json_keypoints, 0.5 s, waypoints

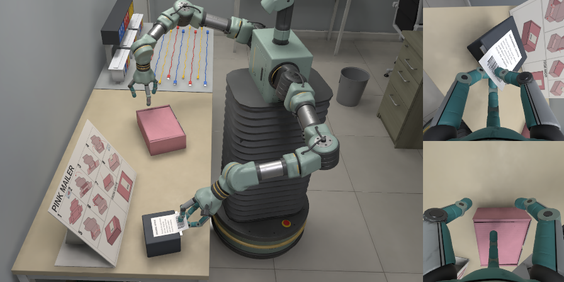R 586 -110 117, 1 -7 -100, -94 34 -3, 86, tips 0 -51 147, 44 25 147, -44 26 147. L 512 590 82, 71 2 -71, 71 2 71, 2, tips 0 11 146, 7 -5 145, -6 -4 145. Base. Camera 620 1412 1105, -17 -75 -64, -98 20 3
{"right": {"points": [584.5, -101.9, 237.2, 635.5, -128.4, 119.3, 536.3, -92.2, 115.7], "thumb": [0.0, -50.9, 146.8], "index": [44.0, 25.3, 146.8], "middle": [-44.0, 25.5, 146.8]}, "left": {"points": [427.4, 587.2, 167.3, 520.1, 589.8, 90.3, 504.3, 589.3, 74.6], "thumb": [0.0, 10.9, 146.3], "index": [7.3, -5.0, 144.8], "middle": [-6.3, -4.4, 144.9]}, "base": [0.0, 0.0, 0.000]}

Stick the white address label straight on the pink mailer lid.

{"right": {"points": [584.5, -101.8, 237.3, 635.4, -128.3, 119.4, 536.2, -92.1, 115.8], "thumb": [0.0, -50.3, 146.8], "index": [44.1, 25.3, 146.7], "middle": [-43.7, 25.2, 146.6]}, "left": {"points": [431.6, 587.5, 180.6, 523.2, 590.0, 102.5, 509.0, 589.6, 88.4], "thumb": [0.0, 4.9, 143.4], "index": [3.7, -2.5, 142.7], "middle": [-3.3, -2.1, 142.8]}}
